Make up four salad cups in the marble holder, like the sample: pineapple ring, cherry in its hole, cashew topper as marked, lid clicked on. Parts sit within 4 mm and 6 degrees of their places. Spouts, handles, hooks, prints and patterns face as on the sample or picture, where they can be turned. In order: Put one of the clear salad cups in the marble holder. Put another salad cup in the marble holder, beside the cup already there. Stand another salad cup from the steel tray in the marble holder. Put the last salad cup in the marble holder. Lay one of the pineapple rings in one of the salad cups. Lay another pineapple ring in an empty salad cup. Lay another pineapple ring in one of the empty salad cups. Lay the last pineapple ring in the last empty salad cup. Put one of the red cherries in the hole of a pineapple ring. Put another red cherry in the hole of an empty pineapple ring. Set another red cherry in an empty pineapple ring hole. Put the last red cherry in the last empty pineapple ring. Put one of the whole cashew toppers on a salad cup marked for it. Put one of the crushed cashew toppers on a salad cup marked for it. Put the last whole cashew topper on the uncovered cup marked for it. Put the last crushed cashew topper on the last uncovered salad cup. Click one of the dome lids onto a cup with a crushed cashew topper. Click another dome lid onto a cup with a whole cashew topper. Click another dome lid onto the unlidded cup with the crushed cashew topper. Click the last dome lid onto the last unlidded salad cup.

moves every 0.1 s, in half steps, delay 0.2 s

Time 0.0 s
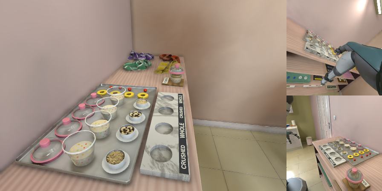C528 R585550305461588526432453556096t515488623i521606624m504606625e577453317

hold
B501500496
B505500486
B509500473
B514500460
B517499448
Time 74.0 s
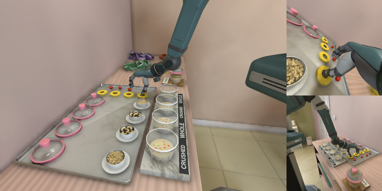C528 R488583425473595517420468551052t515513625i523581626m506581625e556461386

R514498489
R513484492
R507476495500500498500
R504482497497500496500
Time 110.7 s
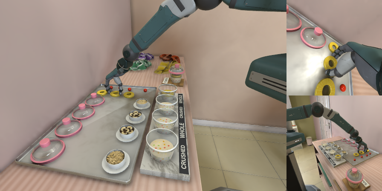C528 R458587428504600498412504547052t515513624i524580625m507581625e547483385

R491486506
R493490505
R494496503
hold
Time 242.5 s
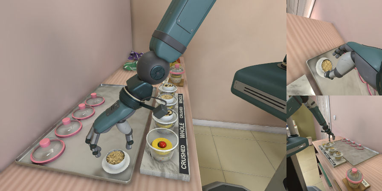C528 R474578321500600500402501479066t515506624i522587625m504587625e554455341

hold
hold
R500514502
R500528502
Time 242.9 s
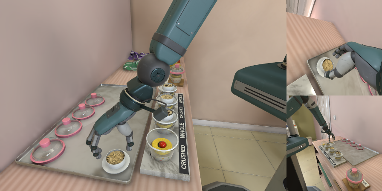C528 R474578320500600500402500479066t515506624i522587625m504587625e554455341

R500530500
R500526500
R502516500
hold
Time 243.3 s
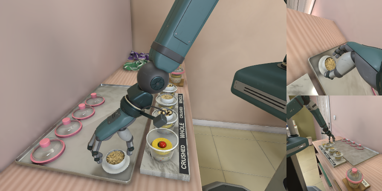C528 R474584321500600500402500479066t515506624i522587625m504587625e551459341

hold
Rt500506500i500494500m500494500
Rt500512500i500488500m500488500
Rt500512500i500488500m500488500
Rt500510500i500494500m500495500
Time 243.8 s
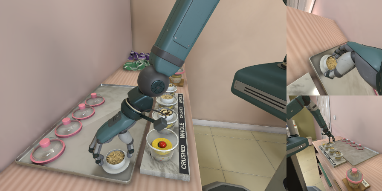C528 R474585321500600500402500479054t515512625i522581626m504581625e551460340

Rt501501500i499499500m501500500
Rt501505499i499497499m501499499
Rt501509499i499494499m500497499
Rt500510499
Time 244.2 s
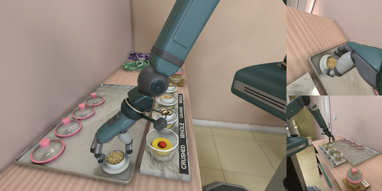C528 R474585321500600500402500479049t515514625i521578626m504578625e551460340

R500498500t500511498i500492499m500496499
R500490500
R500482500t500511499m500495499
R500474500
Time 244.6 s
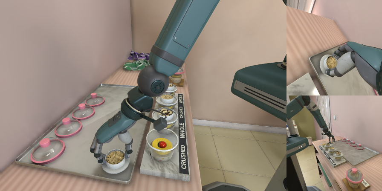C528 R474584321500600500402500479048t515515624i521577625m504577625e551459341

R500466500
R502468502
R502474502
R500488500
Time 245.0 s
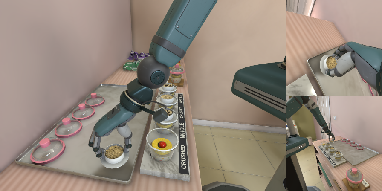C528 R474578321500600500402500479048t515514624i521577625m504577625e554455341

hold
hold
hold
R506478501
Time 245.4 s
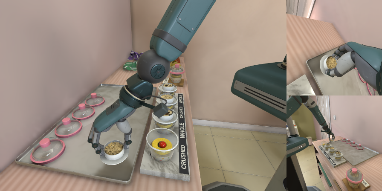C528 R474576321500600500402500479048t515514624i521577625m504577625e555454341

R514458501
R540446505
R569444510500498500500
R590454512
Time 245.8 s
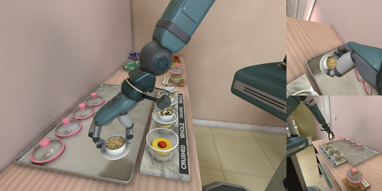C528 R478569321500600500402500479048t515514624i521577625m504577625e561448343

R600470512
R598484513500498498500
R585494511
R558510508
